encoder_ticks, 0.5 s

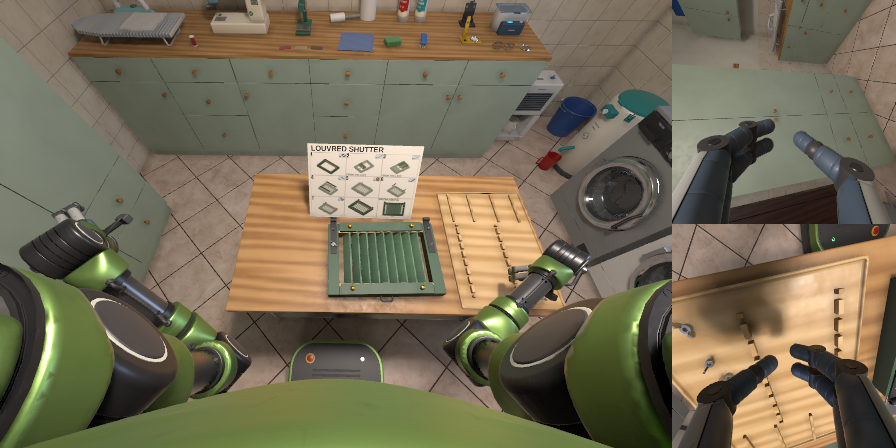R joints 52 9 89 -17 -72 -131, 379 -601 96, 15 15 -98, 11 98 17, 13, tips 0 -15 145, 12 15 146, -12 14 146. L joints 51 0 141 0 -105 -4, 391 589 423, 64 72 -26, -20 -17 -96, 20, tips 0 19 146, 12 -18 147, -12 -18 147. Torso joints 762. Base. Camera 99 1 931, 49 1 -87, 2 -100 0
2638,2148,3057,1855,1234,562,13,0,-15,145,12,15,146,-12,14,146,2624,2045,3648,2047,849,2005,20,0,19,146,12,-18,147,-12,-18,147,762,0,0,2048

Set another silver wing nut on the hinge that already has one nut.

2759,2308,2787,1898,1378,490,13,0,-15,145,12,15,146,-12,15,146,2624,2046,3648,2046,849,2005,20,0,19,146,12,-18,147,-12,-18,147,762,0,0,2048
